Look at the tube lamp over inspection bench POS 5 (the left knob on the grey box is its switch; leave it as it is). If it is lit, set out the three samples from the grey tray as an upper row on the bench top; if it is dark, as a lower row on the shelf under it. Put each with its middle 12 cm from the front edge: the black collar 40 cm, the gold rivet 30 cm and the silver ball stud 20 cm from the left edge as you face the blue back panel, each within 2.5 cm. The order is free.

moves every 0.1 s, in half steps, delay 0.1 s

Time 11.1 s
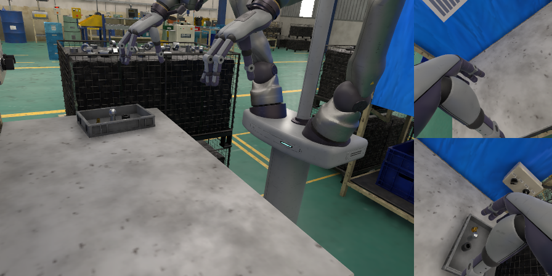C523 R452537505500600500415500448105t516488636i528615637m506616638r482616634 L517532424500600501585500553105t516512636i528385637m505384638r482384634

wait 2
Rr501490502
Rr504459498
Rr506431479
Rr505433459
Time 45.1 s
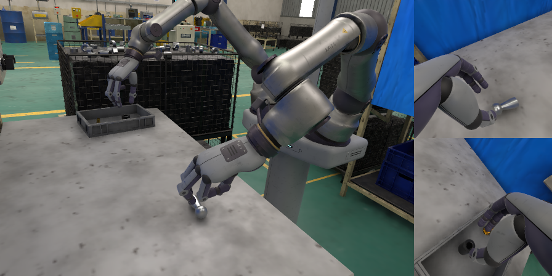C523 R434575507500600500444500417045t516521637i525582638m505582638r489531588 L506581378483593531591503540046t516480637i525417638m506417637r489469588

L499504503
L497522508
L496542513
L494556514
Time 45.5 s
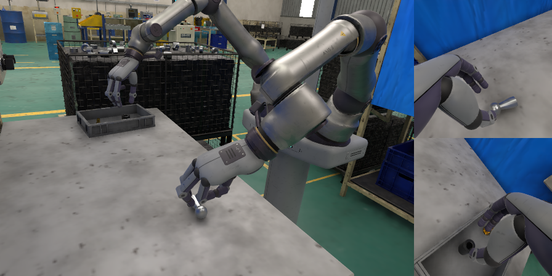C523 R434575507500600500444500417045t516521637i525582638m506582638r489531588 L505586380483593531591503540046t516480637i525417638m505417637r489469588

L495556512501498502500
L496544509
L498528505
L499512503
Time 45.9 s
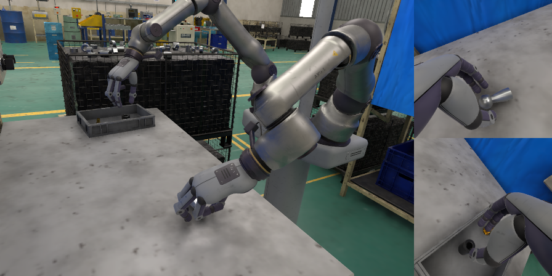C523 R434575507500600500444500417045t516521637i525582638m506582638r489531588 L504595382482593532591504541046t516480637i525417638m505417637r489469588

L500504500
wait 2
Lt500494500i500505500m500504501
hold
Lt500495500i500505500
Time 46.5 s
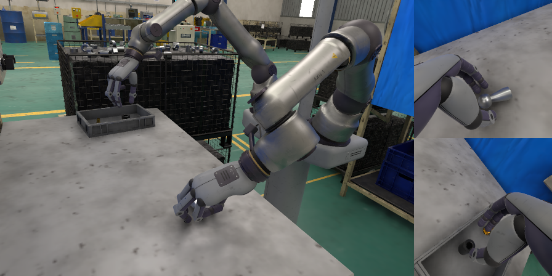C523 R434575507500600500444500417045t516521637i525582638m505582638r489531588 L504595382481593531591504541041t516477637i525420638m505418638r489469588

Lt500496500i500505500m500506500
Lt500496500i500505500
Lt500496500i500505500m500506500
Lt500496500i500505500m500506500
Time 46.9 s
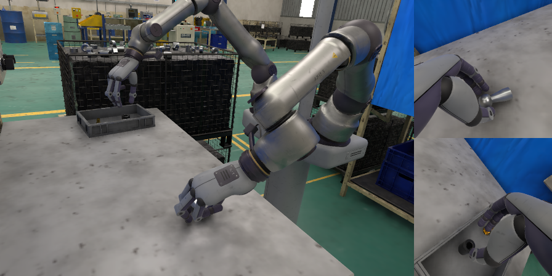C523 R434575507500600500444500417045t516521637i525582638m506582638r489531588 L504595382481593531591505541031t517472637i524426638m506422638r489469588

Lt500496500i500505500m500506500
Lt500495500i500505500m500506499
Lt500501500i500501500m500506500
Lt500501500m500506500
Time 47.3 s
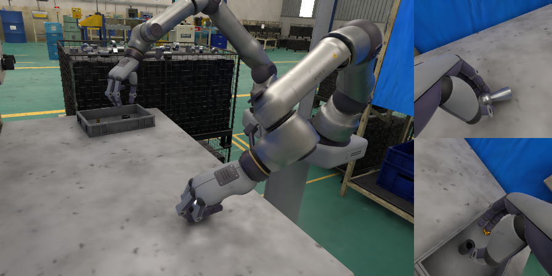C523 R434575507500600500444500417045t516521637i525582638m506582638r489531588 L504595382481593531591504541023t517469637i524431638m506427638r489469588

Lm500505500
Lm500506500
Lm500506500
Lt500497499m500501499
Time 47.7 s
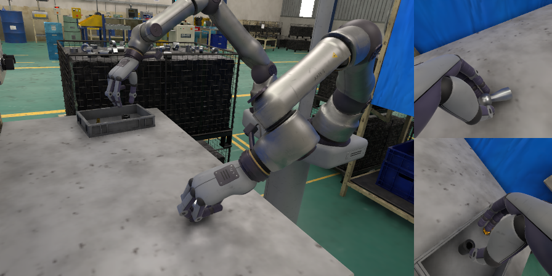C523 R434575507500600500444500417045t516521637i525582638m506582638r489531588 L504595381481593531591505541023t517471637i524430638m505431639r489469588

Lt501489497i500505498m500504497r500501498
Lt501481495i499509498m500508496r500502495
Lt502478493i499511496m500512495
Lt502479494r500501495
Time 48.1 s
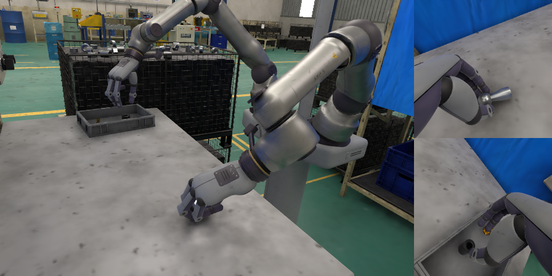C523 R434575507500600500444500417045t516521637i525582638m506582638r489531588 L504595382481593531591504541019t517467636i524431638m505431637r489471585

Lr500501495
Li499511497r500501495
Lr500501495
Lr500501495
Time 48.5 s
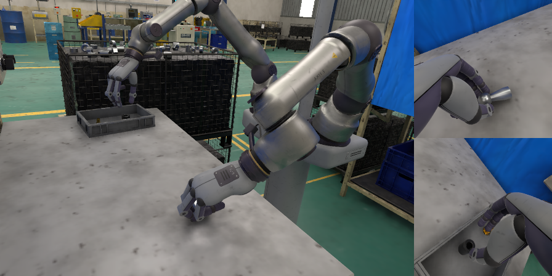C523 R434575507500600500444500417045t516521637i525582638m505582638r489531588 L504595382481593531591504541019t517467637i524432638m505432637r489472579

L503492501501500497500r500501495
L501470502500500496500r500500495
L498452501495500489500t501483495i499509497m500509497r500500496
L498454501486500480500t501485496i499508497m500508497r500499497
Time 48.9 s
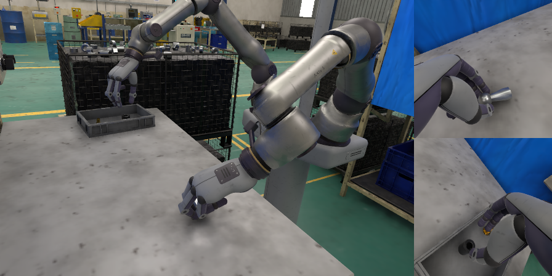C523 R434575507500600500444500417045t516521637i525582638m505582638r489531588 L504591382484594531591502541019t517467637i524432638m506432637r489473573

L496462505480500474500t501483495i499509497m500509497
L494466505477498473500t501481494i499511497m500510496
L495468503476500474500t501480493i499511496
L495470503476502474500
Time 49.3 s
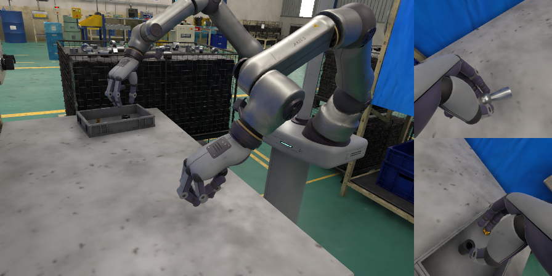C523 R434575507500600500444500417045t516521637i525582638m505582638r489531588 L504584382501599517590492542019t517467637i524432638m505432638r489472571

L497474504475502472500
L497476504473502473500
L499476503472502476500
L504478503471502479500
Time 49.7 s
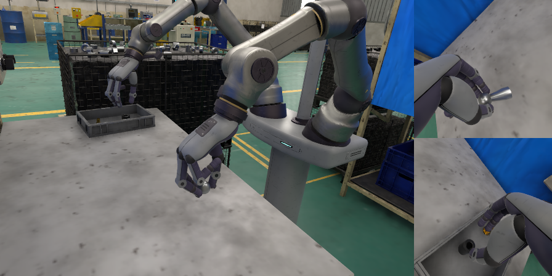C523 R434575507500600500444500417045t516521637i525582638m506582638r489531588 L504578382521598498589482543019t517467636i524432638m505432638r489472571

L508480503469504480500
L511484503469506480500
L513486503470504481500
L516490501469504484500
